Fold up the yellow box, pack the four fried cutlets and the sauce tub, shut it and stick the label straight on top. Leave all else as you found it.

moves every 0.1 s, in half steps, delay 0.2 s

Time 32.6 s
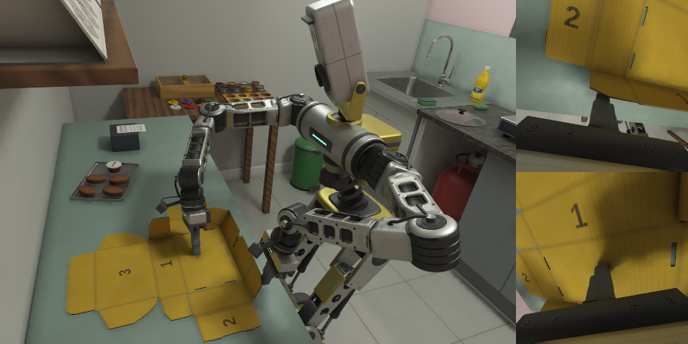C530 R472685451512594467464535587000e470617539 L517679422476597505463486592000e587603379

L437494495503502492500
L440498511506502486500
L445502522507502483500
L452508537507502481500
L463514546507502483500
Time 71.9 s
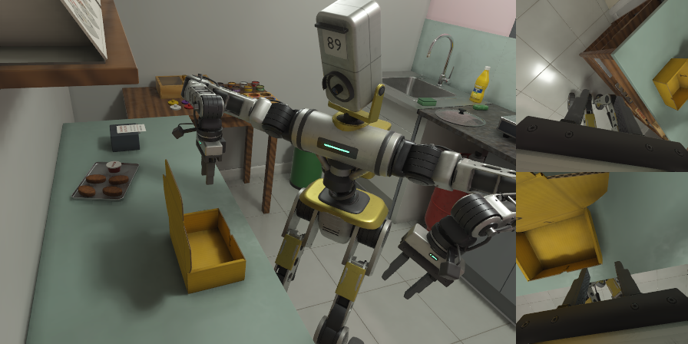C530 R474643482497600499461500592044e454599551 L586643391461592508422462549044e672600418

hold
hold
hold
R475530533500504503500
R449560564498506507500
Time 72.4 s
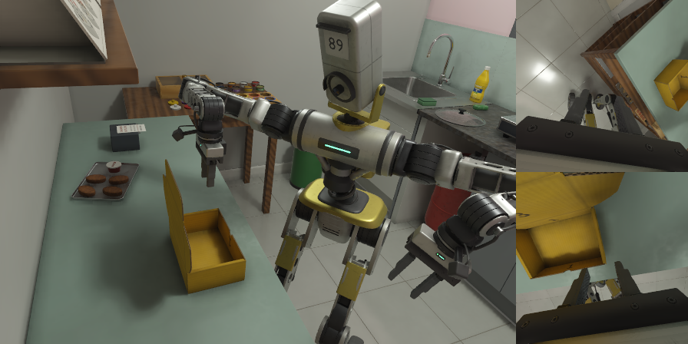C530 R475643480497600499459500591044e453599549 L587643391461592507421462549044e673599420

R439574578497506508500
R437568574498508510500
R423546563498510513500
R400524554498512515500
R388510546498512515500
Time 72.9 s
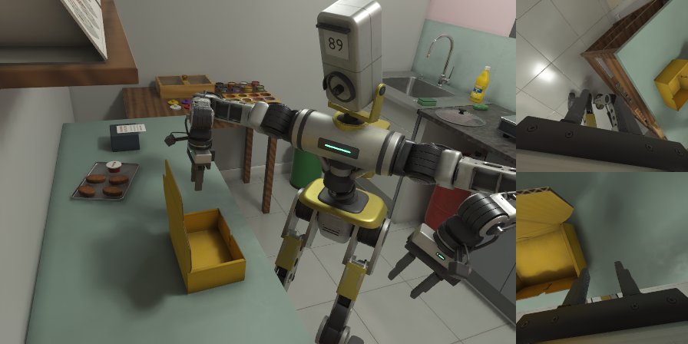C530 R463656495491600497464500593044e462619567 L588642391461592507421462549044e673599420

R384502541496512517500
R384502544496512517500e516514512
R385506548498510513500e512512511
R388510551498506510500e505506503
R389510553498506510500
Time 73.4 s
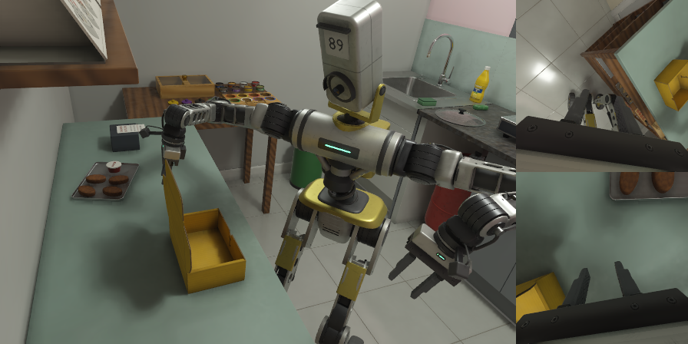C530 R434660507478597495474499597044e470626575 L588643391461592507421462549044e673599420

R391510552498506510500
R391510552498506510500e488494489
R389510553498504510500e480488483
R389510553499504508500e473482476
R389508550499506508500
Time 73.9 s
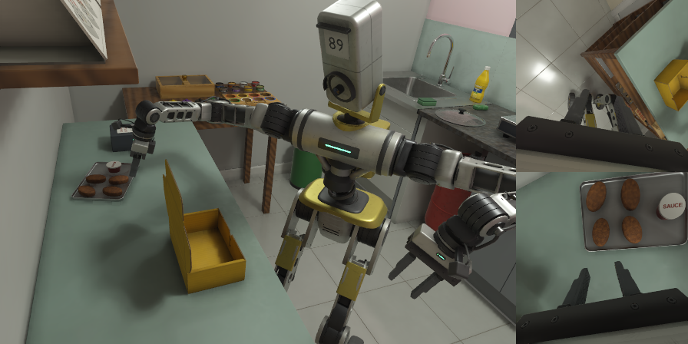C530 R404663521470595495480499598044e470626575 L588643391461592507421462549044e673599420

R391512549497506508500
R401530539498504507500
R418540528498502507500
R448526514500502506500
R479506503
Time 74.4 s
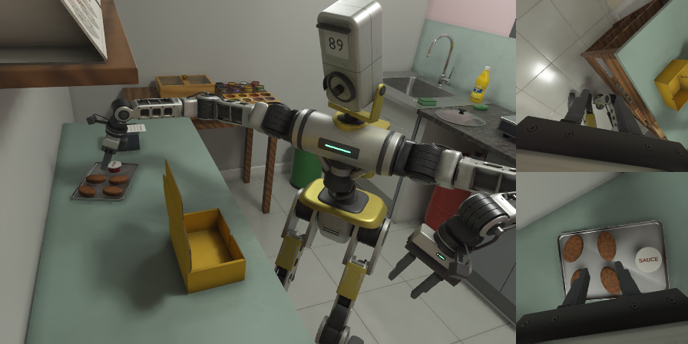C530 R376669534466594495485500599044e461618566 L588643391461592507421462549044e673599420

hold
R497498497
hold
R499502499500500500512
R490520498
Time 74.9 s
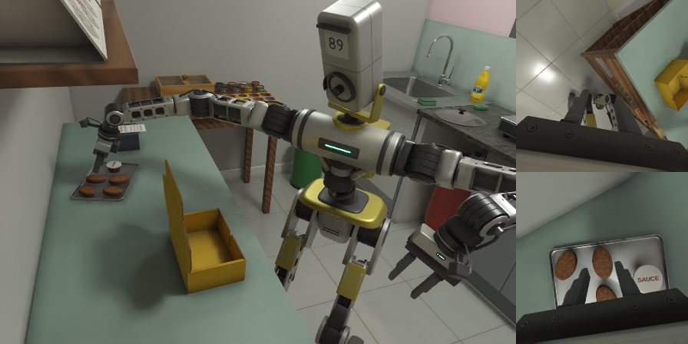C530 R369672536463593495486500599044e458614561 L588643391461592507421462549044e673599420

R482538497
R483538499
R490532501500500503500
R496530501
R497528500500500500500e494508487 Le501500499
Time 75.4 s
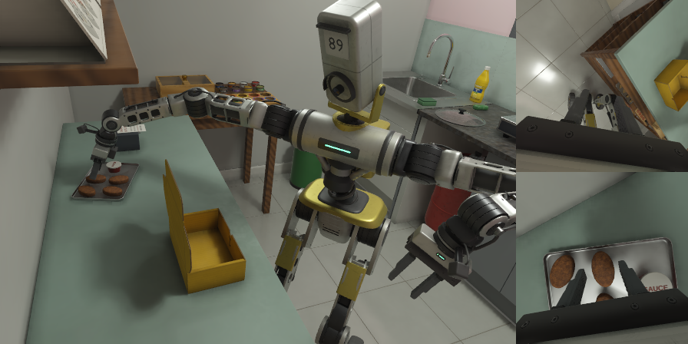C530 R367678535464593495486500599056e455611555 L588643391461592507421463549044e673599420

R499518499
hold
hold
hold
hold
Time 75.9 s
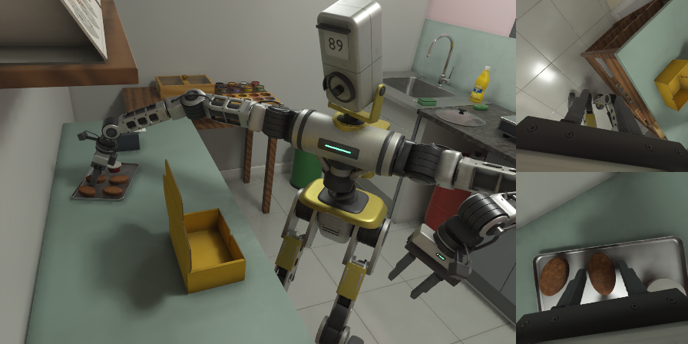C530 R366684535463593495486500599056e454612553 L588643391461592507421463549044e673599420

R500500500500500500497
hold
R500500500500500500497
hold
R500500500500500500497
hold
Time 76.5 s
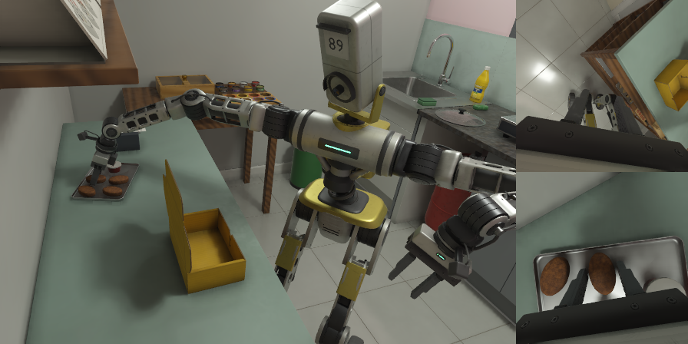C530 R366684535463593495486500599050e454612553 L588643391461592507421463549044e673599420

R500500500500500500497
hold
R500500500500500500497
hold
R500500500500500500497
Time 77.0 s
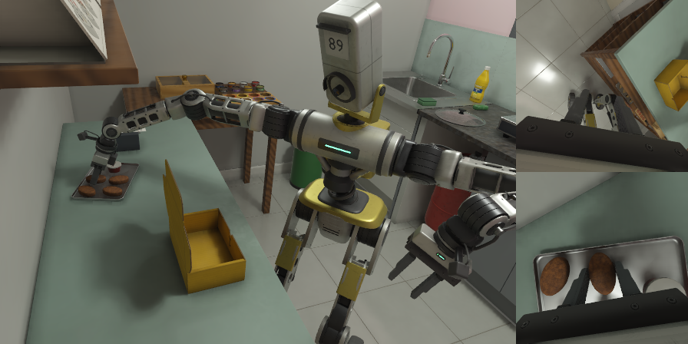C530 R366684535463593495486500599044e454612553 L588643391461592507421463549044e673599420

hold
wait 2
R507472502
R518442500
R540420500499500499500e534512569
R560416495e544516573
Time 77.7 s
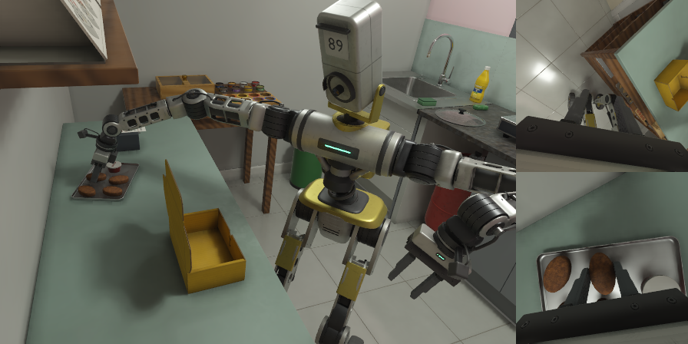C530 R367680536463593495485500599040e455612555 L587643391461592507421463549044e673599420

R582440478502498496500e543516564
R600470456503496495500e541518552
R610486443502494493500e537518542
R613488440501494492500e531514532
R614492439502494490500
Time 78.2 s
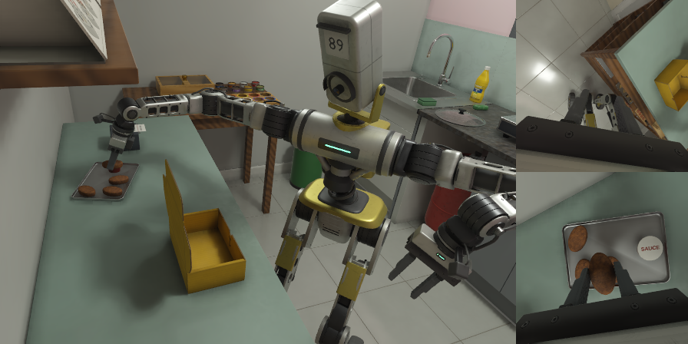C530 R388664530465594495484499599040e465616572 L588643391461592507421463549044e673599420

R614492439502492490500
R613490440502492490500
R614490442501494489500e501502501
R616492440502494487500e495502497
R618494443504492486500e487496488
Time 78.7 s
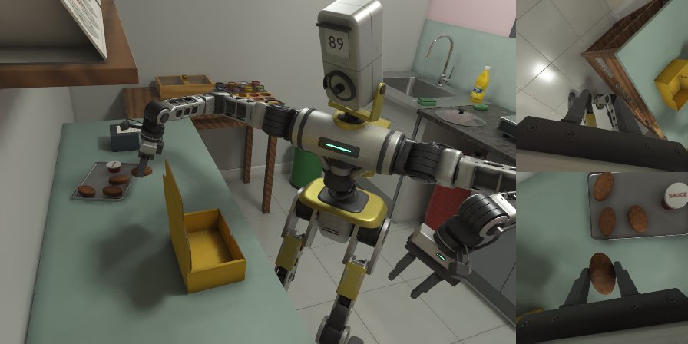C530 R418661515471596495478499598040e471618578 L588643391461592507421463549044e673599420

R621496449504488483500e484494485
R625502454504486480500e480492480
R620504452504486480500e472486471
R613504443504486483500e459480454
R587506420504490489500
